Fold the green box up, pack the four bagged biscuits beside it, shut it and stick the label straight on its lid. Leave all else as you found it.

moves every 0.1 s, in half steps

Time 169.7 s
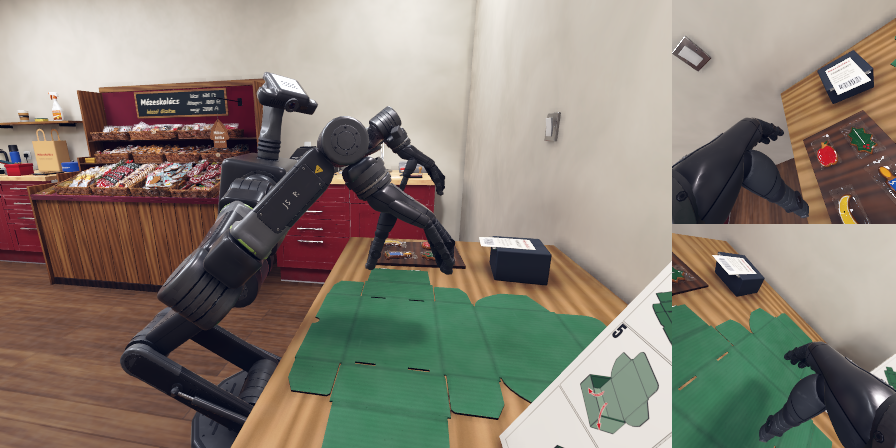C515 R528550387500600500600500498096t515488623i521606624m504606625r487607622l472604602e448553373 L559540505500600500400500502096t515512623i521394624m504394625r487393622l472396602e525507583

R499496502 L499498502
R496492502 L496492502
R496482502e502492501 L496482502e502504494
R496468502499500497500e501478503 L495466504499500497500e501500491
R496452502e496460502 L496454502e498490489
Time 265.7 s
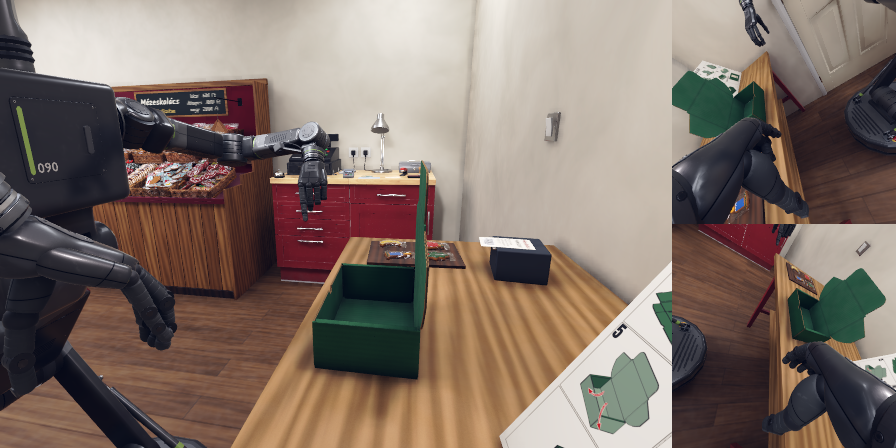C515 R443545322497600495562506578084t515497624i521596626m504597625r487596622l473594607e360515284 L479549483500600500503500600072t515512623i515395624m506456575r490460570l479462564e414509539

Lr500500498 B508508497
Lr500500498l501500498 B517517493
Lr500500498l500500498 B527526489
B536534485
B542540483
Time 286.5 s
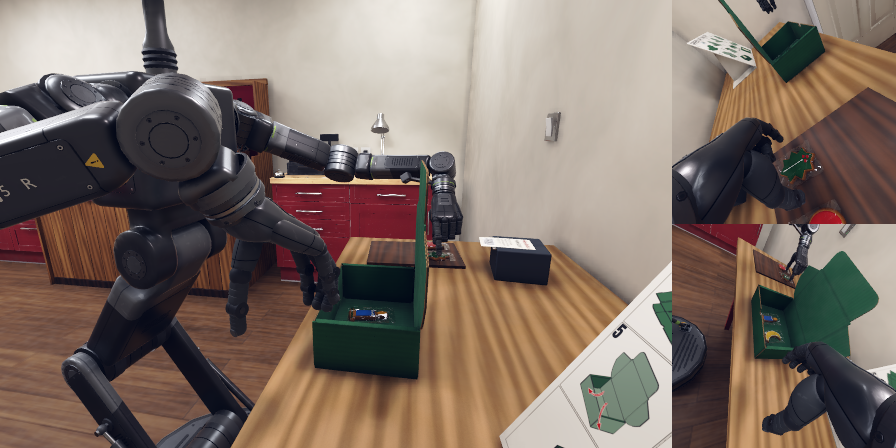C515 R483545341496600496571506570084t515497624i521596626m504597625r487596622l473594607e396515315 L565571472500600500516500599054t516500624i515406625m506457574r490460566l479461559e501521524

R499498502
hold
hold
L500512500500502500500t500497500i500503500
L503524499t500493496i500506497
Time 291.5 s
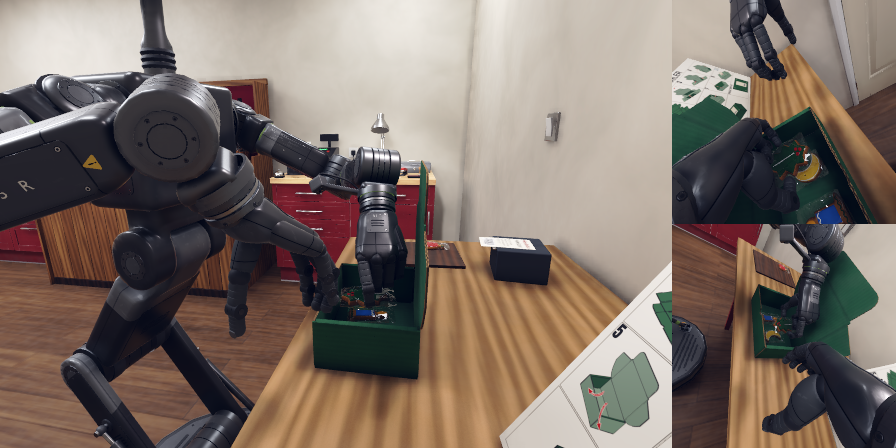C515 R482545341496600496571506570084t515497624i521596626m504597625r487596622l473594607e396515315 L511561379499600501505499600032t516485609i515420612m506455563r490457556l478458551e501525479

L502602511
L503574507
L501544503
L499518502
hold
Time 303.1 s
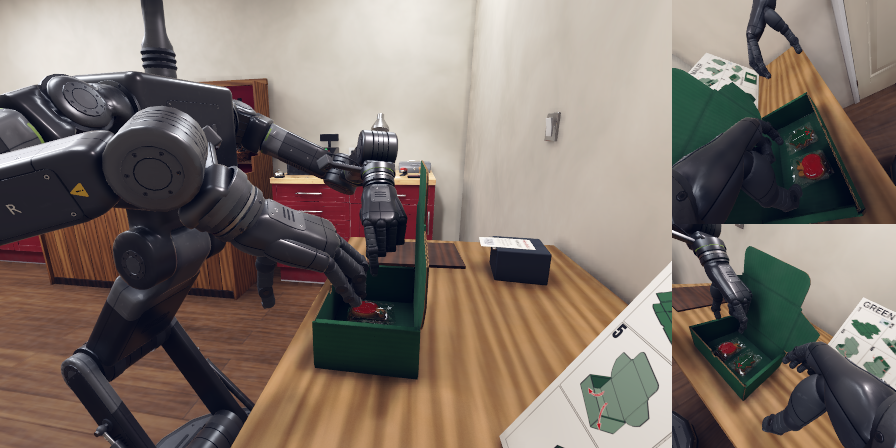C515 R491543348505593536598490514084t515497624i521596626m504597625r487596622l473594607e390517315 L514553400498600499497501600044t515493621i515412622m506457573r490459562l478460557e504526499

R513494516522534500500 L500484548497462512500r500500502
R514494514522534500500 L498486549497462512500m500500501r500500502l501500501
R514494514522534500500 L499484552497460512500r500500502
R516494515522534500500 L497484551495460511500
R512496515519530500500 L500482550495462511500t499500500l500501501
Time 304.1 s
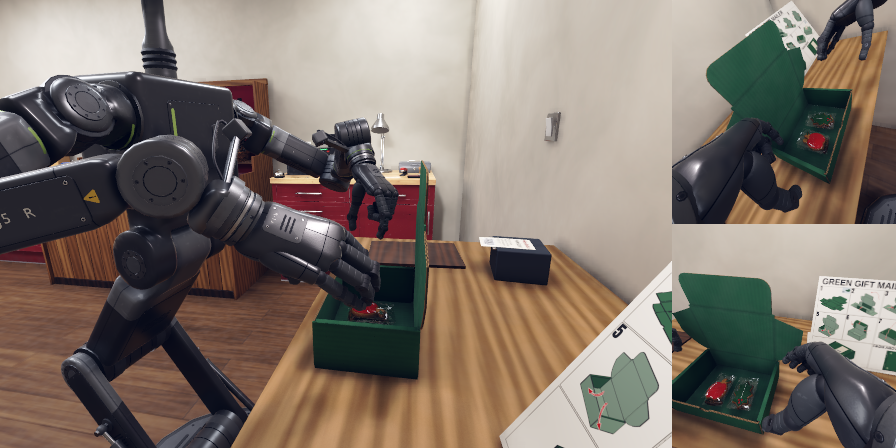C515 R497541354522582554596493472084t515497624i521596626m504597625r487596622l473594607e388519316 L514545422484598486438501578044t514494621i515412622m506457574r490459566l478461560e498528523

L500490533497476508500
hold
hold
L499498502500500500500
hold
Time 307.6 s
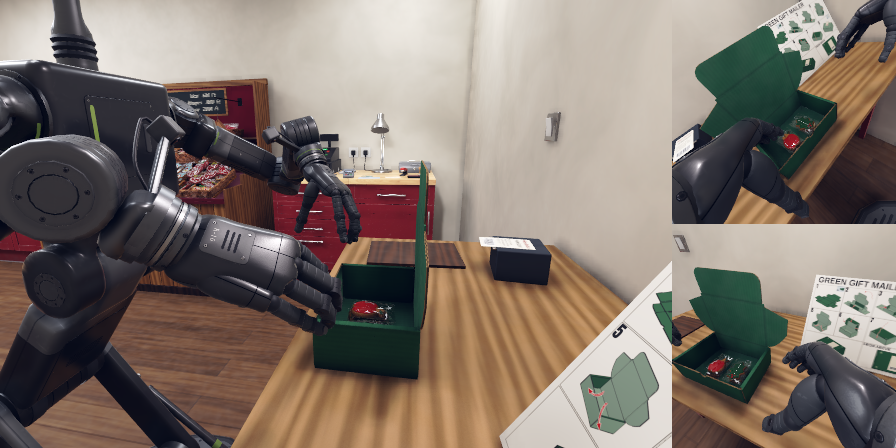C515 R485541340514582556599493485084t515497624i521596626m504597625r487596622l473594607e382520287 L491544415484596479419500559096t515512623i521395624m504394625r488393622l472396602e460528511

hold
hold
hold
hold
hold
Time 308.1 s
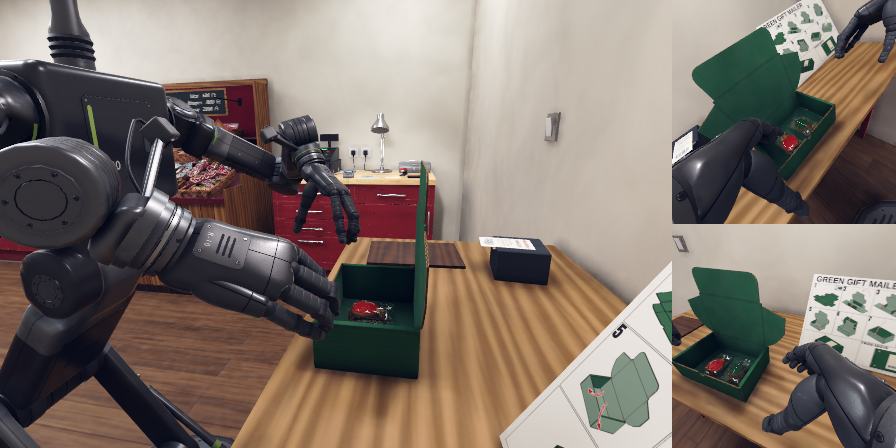C515 R484542338514582556599493485084t515497624i521596626m504597625r487596622l473594607e381519287 L491544414485597479419500559096t515512623i521395624m504394625r488393622l472396602e461528510

R532496492508502498500t500505500i500497499m500495500r500497500l499494502 L515502510492492504500t500496501i500504501m500505500r500505500l500504502
R564496480518502495500t500511500i500491499m500490500r500491500 L526506515483482508500t500490501i500510501m500511500r500510500l500508504
R585496473525502495500t500503500i500501500m500499500r500495500l499500500 L536508519478476512500t500488501i500512501m500513500r500511499l500510505
R585496473525504495500t500508500i500497500m500497500r500494500l499502499 L537508520478476512500t500487500i500512500m500513500r500510499l500511504
R584496474523504494500t500503500i500495500m500496500r500498500l499502499 L536508522478478512500t500488500i500511500m500512500r500511500l500511502
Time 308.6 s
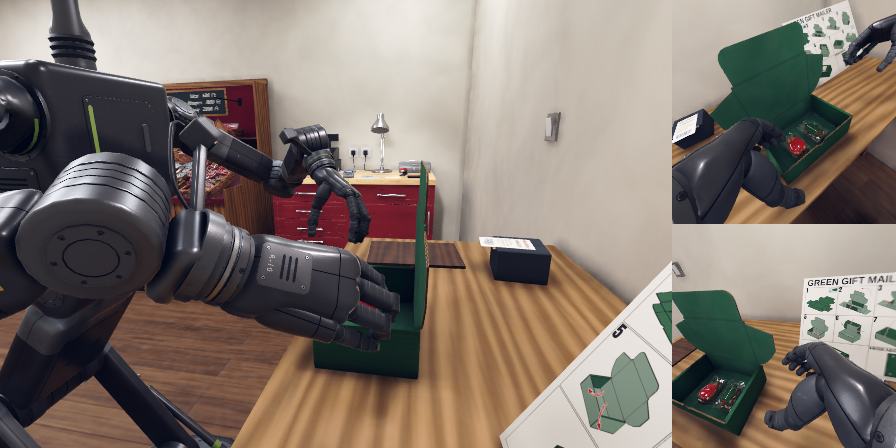C515 R501541333518571568598493482070t515506624i521592625m504591625r487589622l473587610e392527292 L498545417482591463411501545073t515498624i521410626m504410625r488406621l473411609e457530514

R584496474522504493500t500505500i500496500m500498500r500496500 L534508520479478510500t499487500i500511500m500512500r500513500l500507501
R585496477519504493500t501511500i500494500m500496500 L533508519479476510500t500496500i500501500m500501500r500508500l500502500
R584496481515504496500t500501500i500499500m500499500 L533508519478476512500t500492500i500502500m500501500r500507500l500501500
R585498487t500506500i500495500m500497500 L533508519478476512500t500497500i500503500m500503500r500503500
R589498489t500495500i500499500m500499500 L533508519478476512500i500502500m500503500
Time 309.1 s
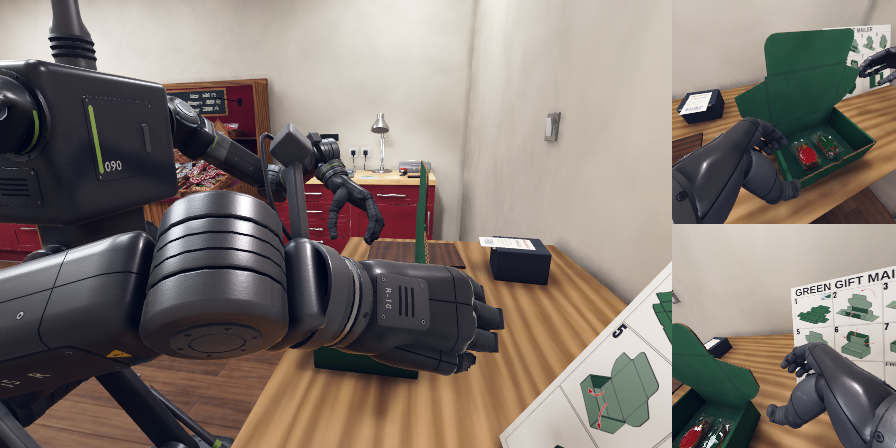C515 R521540329521561576598492479059t515512624i521586625m504587625r487586622l473585610e411532301 L505547420482582445404499529055t515487624i521417626m504416625r488418622l473416609e451534518

R588498494t500496500 L531508518479478510500
R584498500i500501500 L529510517479478510500t500499500i500501500
R561498521 L529514510483482508500t500495500i500503500m500501500
R537498541 L529522500488488507500t500499500i500500499m499500500
R516498559 L528530487494494501500t500501500i500501500m500501500
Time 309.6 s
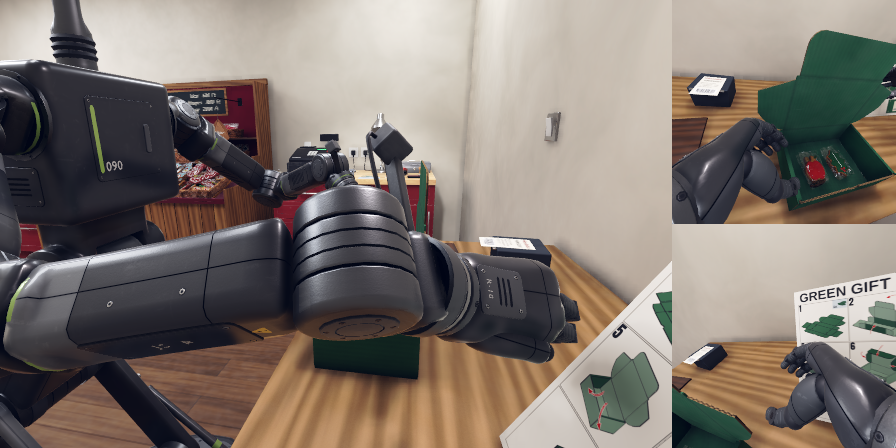C515 R539540334521561576598492479062t515509624i521585625m504586625r487586622l473585610e428528311 L515551422486570430401494513050t515484624i521419625m504419625r488419621l473417609e447538518

R509496563 L522536481t500503500m500501500
R503498545 L513526484i500501500
L506510494
hold
L497498501
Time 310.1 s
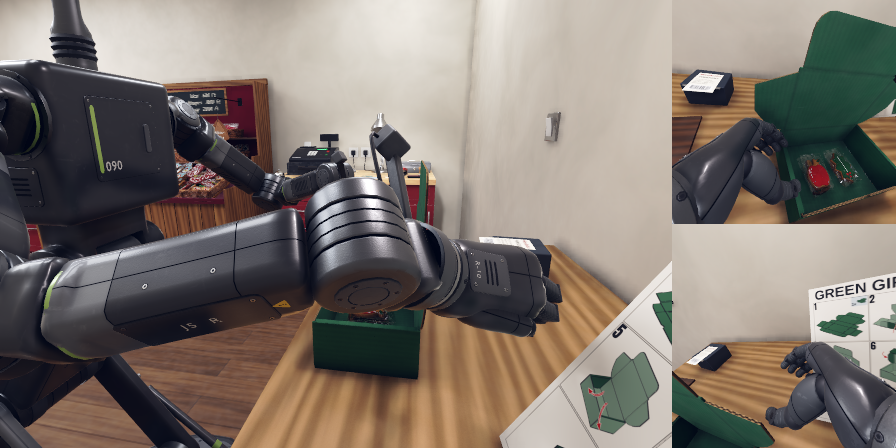C515 R540540341522561576597492479062t515509624i521585625m504586625r487586622l473585610e429530313 L517556420487570430401495512052t515486624i521420625m504419625r488419621l473417609e448541514

R497496501
hold
hold
R497496498 L498496499
hold
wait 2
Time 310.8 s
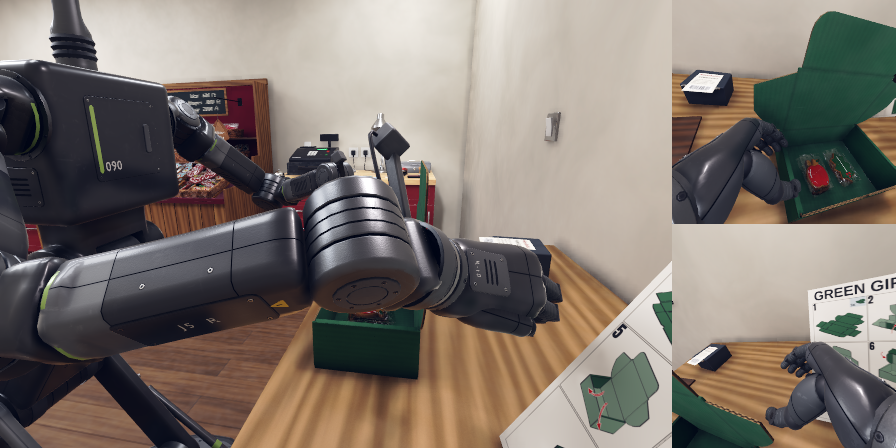C515 R540540340522561576597492479062t515509624i521585625m504586625r487586622l473585610e429530313 L517556420487571430401495512052t515486624i521420625m504419625r488419621l473417609e448541514

R501498503 L499516494
L501532491
R496498507 L500542493
R484498509500498500500 L498536499499498502500
R463500512501492503500 L496528502
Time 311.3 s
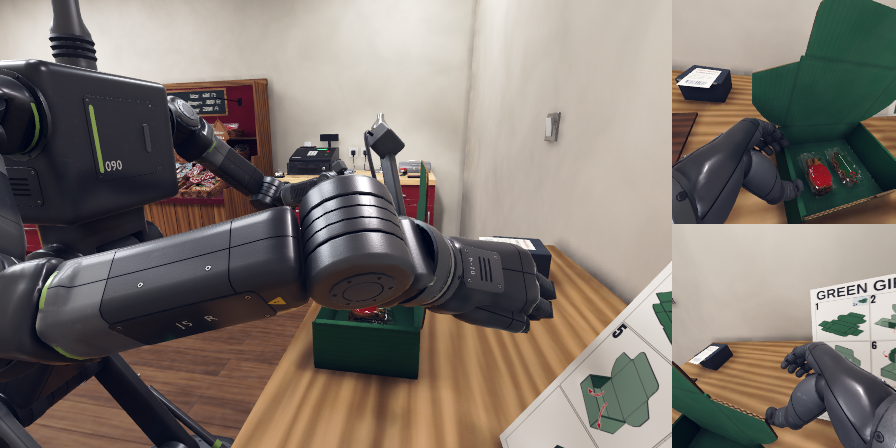C515 R538540342521561576598492480062t515509624i521585625m504586625r487586622l473585610e428530313 L518561419488569429401495512052t519488624i523421625m504419625r488419621l473417609e447543512

R445502514501486506500e466506475 Lt496499500
R442502522503484507500 L496522499t494499500
R449502531502482508500t500499500 Lt493499500
R459502545502482508500 Lt492499500
R469502554500482507500t501497500 L496522499t491499500i497499501
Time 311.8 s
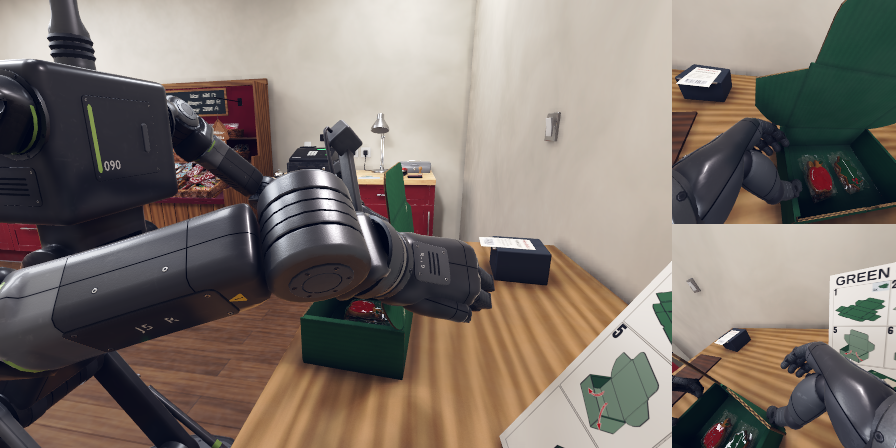C515 R525541349507561579600498493060t514510624i521585625m504586625r487586622l473585610e422532308 L518561418488569429401496512052t516487624i524421625m504419625r488419621l473417609e446543512

R484502561500482507500t501496500 L494520501505500503500t494499500
R496502564500482507500
R510502564499482509500t502495500 Li496498500
R522502558500482507500
R518498538499488504500 Lt499500499
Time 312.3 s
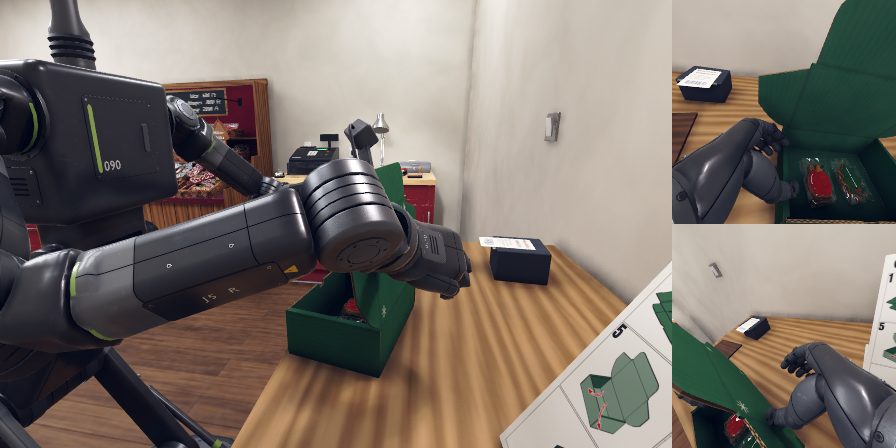C515 R525541363491561579600504509063t515508624i521585625m504586625r487586622l473585610e429531314 L518561418489570429401497512051t512486625i523420625m504419625r488419621l473417609e446543512

R509500516t501497500 Lt500500499i495498500
Lt501500499
Lt501500500
Lt502500500i494498500
Lt502500501
Rt500498500 Li494498500
R502500501 Li494498500
Lt501500500i493498500
Rt500499500
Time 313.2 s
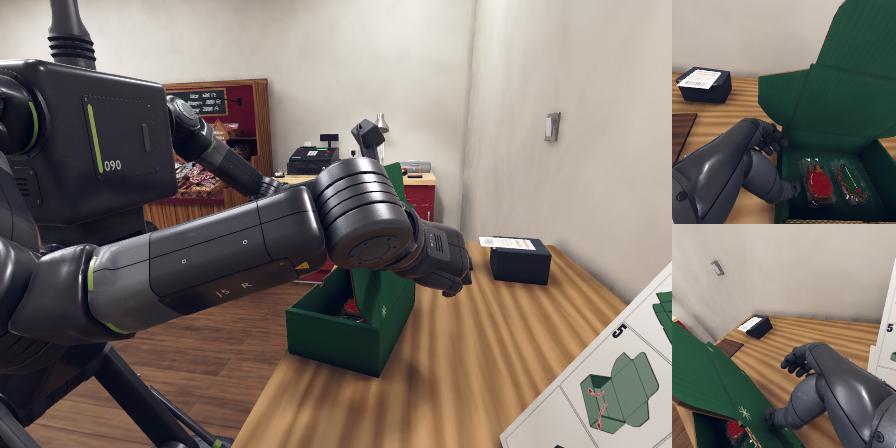C515 R526541364490562578599504509063t516507624i521585625m504586625r487586622l473585610e431530316 L518560418490569429401497512052t515486624i521420625m503419625r488419621l473417609e446543512

R502500501
Rt499499500
L498524503i493498500
R504500498500502500500 L498520503t500503500i493495500m502498501r500498500l500498500
R515502474501510496500 L498504503t500509500i492488500m502491501r500492500l500495500
R526504446501520491500 L498486503t500511500i492483499m502487501r500490500l500493499
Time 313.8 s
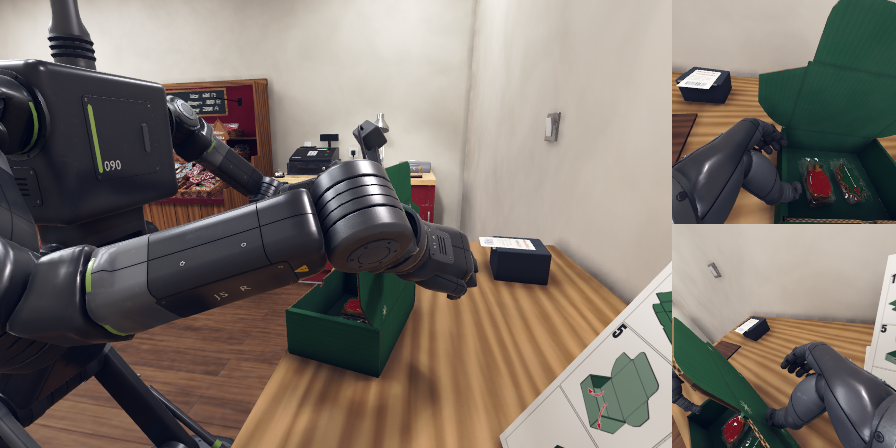C515 R527542362492562578600503507063t515507625i521585625m504586625r487586622l473585610e431530316 L517560418489570429401497512056t515489624i520419626m504417626r488416622l473414610e446543512

R534504427499528490500t500500499 L501474503502502504500i492483498m502487500
R536502423499530490500t500501500 L501464503499508497500i499492499m500495499l500495499
R536502421499530487500 L497474508497518491500i504501500m500502499
R534502424499528487500 L498488513496528485500i505504501
R524500446499520490500 L501498517493532481500i504504500m500503500
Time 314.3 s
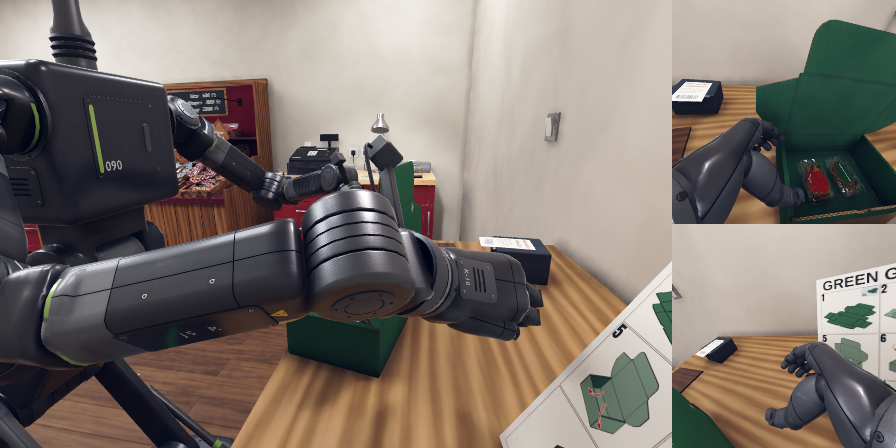C515 R537543343517561577598494484063t515508624i521585625m504586625r487586622l473585610e428531313 L517555420484570430403501523076t515498624i518406625m504407625r488409621l473408608e448540515

R512498474501512496500 L503498517493532478500i503503500
R502498497 L502498516493532478500
L501498513494530479500
R495498504 L499512509496522485500
L496530502
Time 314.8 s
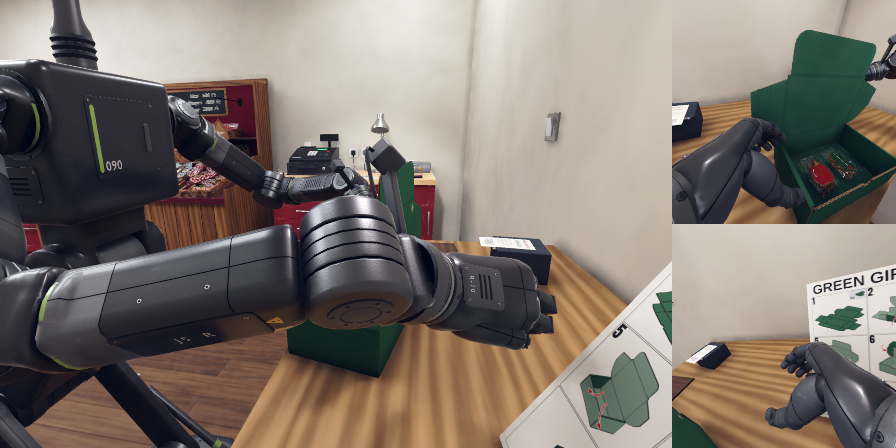C515 R539543341522561576597492478063t515508624i521585625m504586625r487586622l473585610e428531313 L518557423478569432413518546074t515498624i521409625m504409625r488409621l473409608e448539516

L495540497
L496536495e496510495
L498528496
L497520498
L497514498i499500500
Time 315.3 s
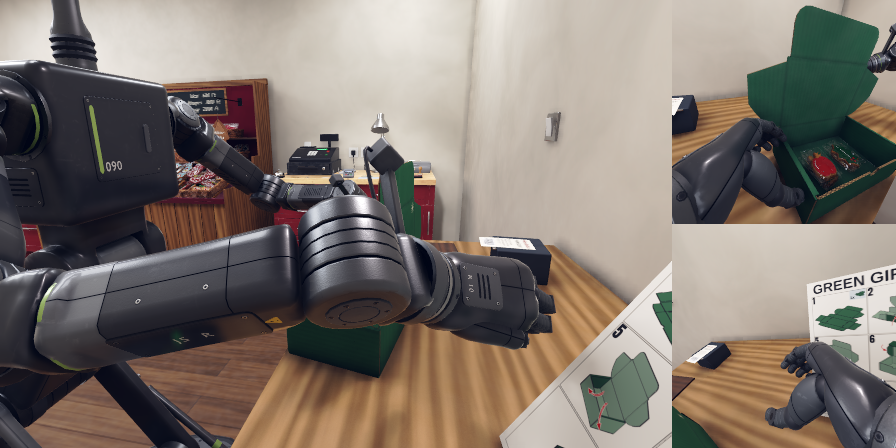C515 R538543341522561576597492479063t515508624i521585625m504586625r487586622l473585610e427531313 L518563422479569431413520546074t515498624i523409625m504409625r488409621l473409608e446541515

hold
Li497501500
hold
Li496501500
R500498500 L497510498502498504500
L493510496502490504500i495501500
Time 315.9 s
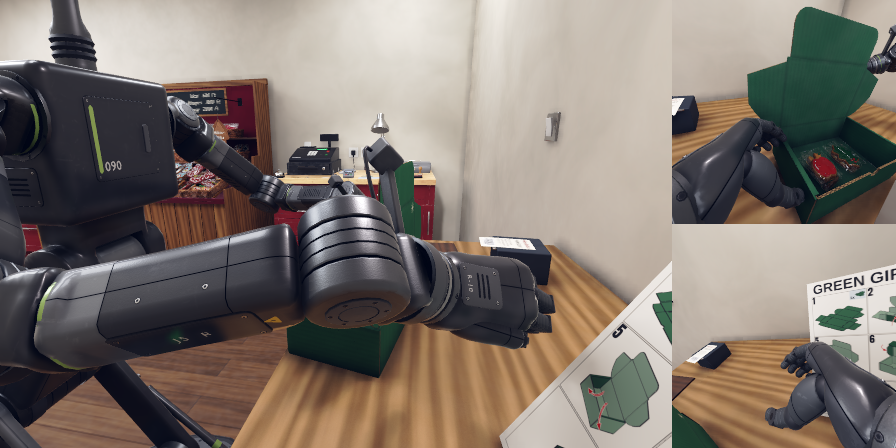C515 R538543341522561576597492479063t515508624i521585625m504586625r487586622l473585610e428531313 L518564422480568430413521545074t515498624i523409625m504409625r488409621l473409608e446542515

L492512494504484505500i495501501
L492512494505482503500
L492512494505482503500
L492512494504480505500t502499500i495501500
L492512494502480504500t503499500
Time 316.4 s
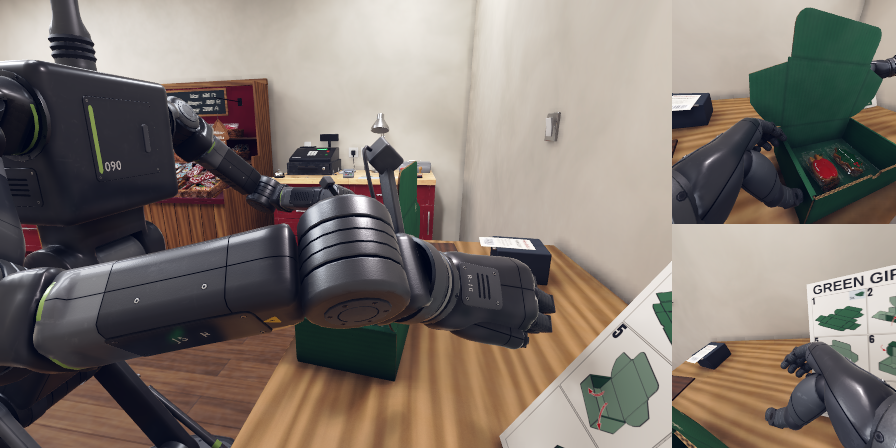C515 R538543340522561576597492478063t515508624i521585625m504586625r487586622l473585610e428531313 L517564420491569428407520532075t513498624i523407626m504409625r488409621l473408608e443543517

L492512494502480504500t502496500i497500499m500501500
L495516497502484504500t502492501i498503500m500503500e486514496
L497528501i498505500
L497530501t501496500m500501500
Lt501500500i497504500
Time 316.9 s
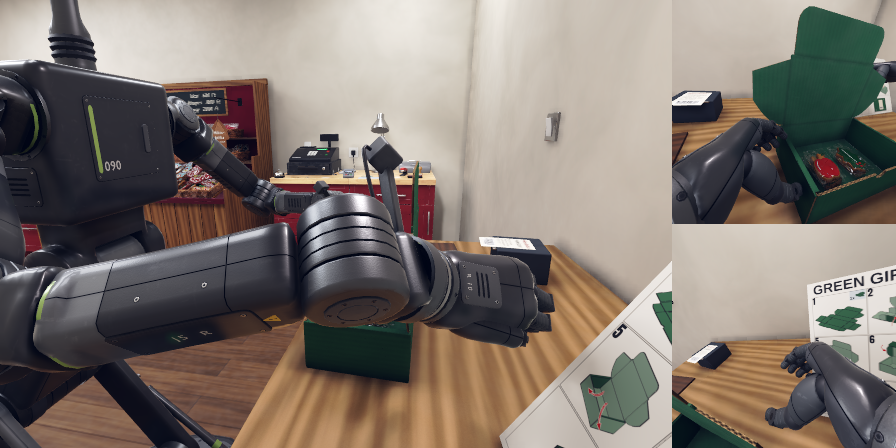C515 R538543341522561576597492479063t515508624i521585625m504586625r487586622l473585610e428531313 L516565420498568427405522524067t515491625i526405625m504411625r488409621l473408608e440545517

Lt500503500m500499500
L498522499i495506501
Lt500503500i495506501m500499500
L498518499t500504500i496505501m500499500
L498504499i495506501m500499500
L499488497506500509500i494507501
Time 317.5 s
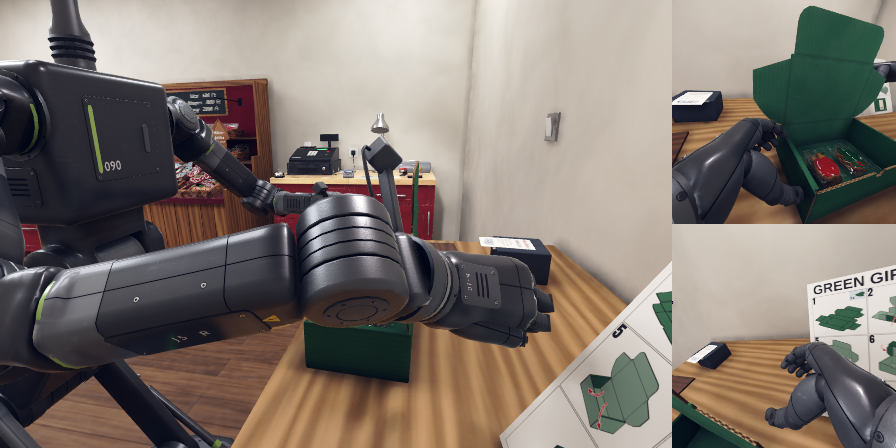C515 R538543341522561576597492479063t515508624i521585625m504586625r487586622l473585610e428531313 L516565420498568427405522523074t515496625i526404625m504410625r488409621l473408608e439545517

L501478496511502509500i494509501
L499472497516504508500i495509501
L498474496525506509500i496507500
L499476494529508510500i499500500
L500482493532508509500i501496499
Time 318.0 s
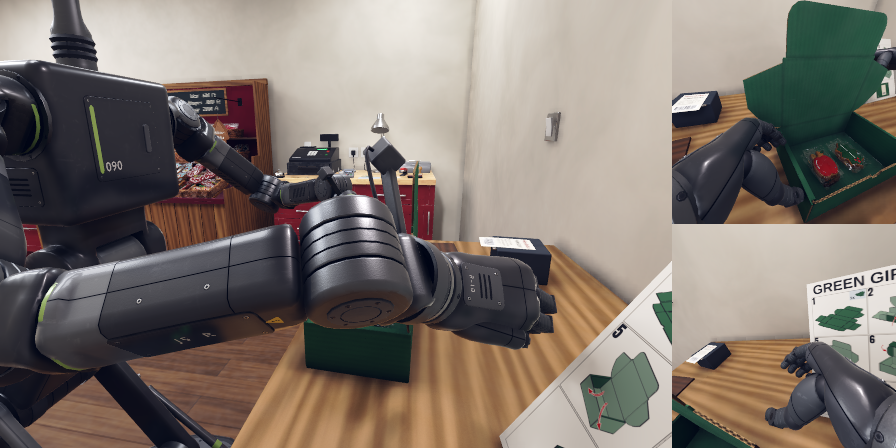C515 R539543341522561576597492479063t515508624i521585625m504586625r487586622l473585610e428531313 L516561419490578438405511529070t514497625i519414626m504409625r488409621l473408608e447541515

L500490493526506508500i502495500
L499506497517504504500i502497500
L497520501
L497528501
L496532499
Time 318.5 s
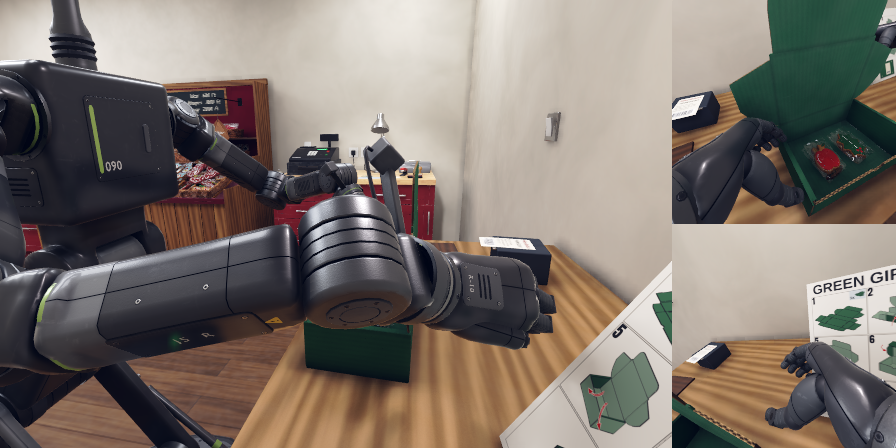C515 R538543341522561576597492479063t515508624i521585625m504586625r487586622l473585610e428531313 L516561419487584448406506533073t515497625i523409625m504409625r488409621l473408608e451539512

L496532499502500504500i498500500
hold
hold
hold
R482502491498506499500e472504477 L497532498
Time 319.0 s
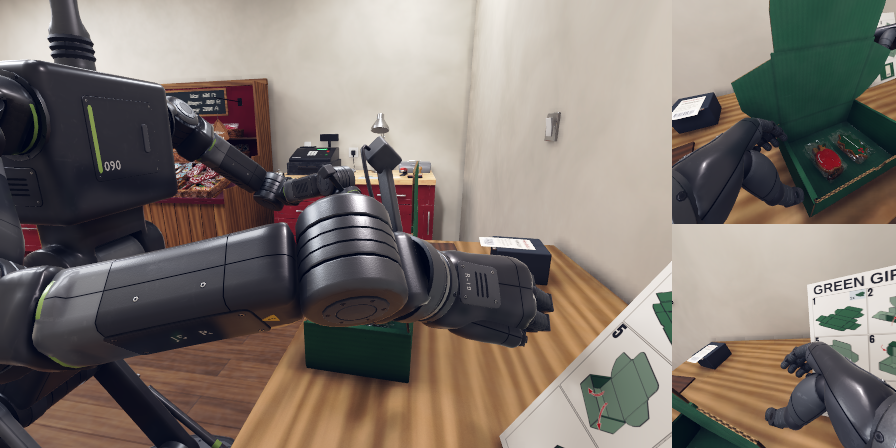C515 R538543341522561576597492479063t515508624i521585625m504586625r487586622l473585610e428531313 L516562419489584447406508532073t515497625i524409625m504409625r488409621l473408608e450540512

R461502483498510499500 L497534498i496501500
R450502489499506502500 L495536497i495501501
R456502505502498504500
R463502516501490506500
R465502520501488506500 Li494502500
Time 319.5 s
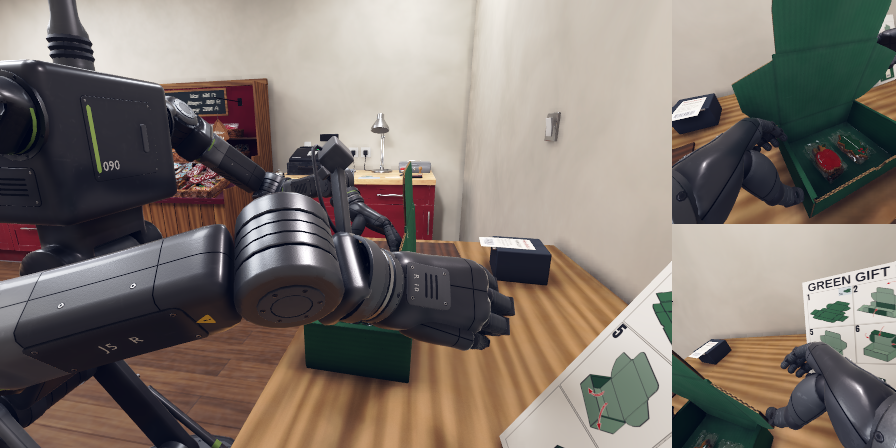C515 R528543340523562576597493477061t515509625i521585625m504586625r487586622l473585610e417533306 L516562419490584446406510532073t515497625i524409626m504409625r488409621l473408608e450540512

R469500525501486506500 Li494502500
R472502527501488506500
R486502522501490506500 Li493504501
R495502511501496503500t502497500
R502500504t502496500 Lt502500499i492505500
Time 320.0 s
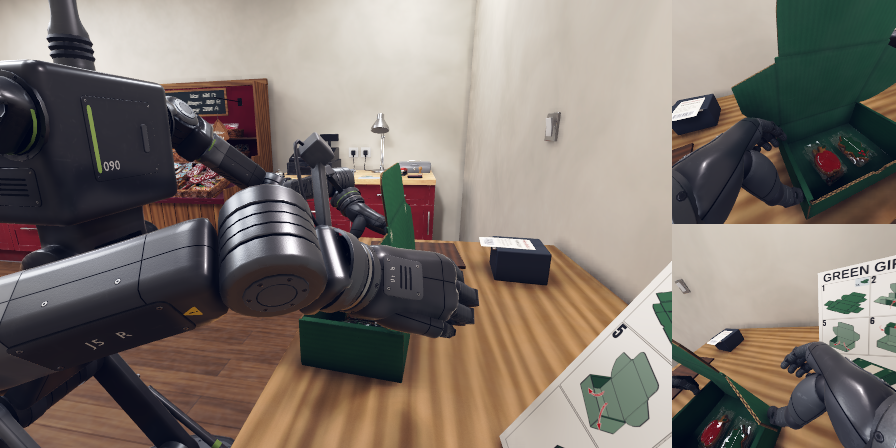C515 R521543345514562577599496485060t513511624i521585625m504586625r487586622l473585610e415534305 L516562418490584446406510533074t513497625i523407625m504409625r488409621l473408608e450540512

Rt503496500 Li492505500
Rt503495500 Li492506500
R495506504502504501500 Lt504500500
R477512509502510501500t504494500 Li492507500
R463516519 Li492507501
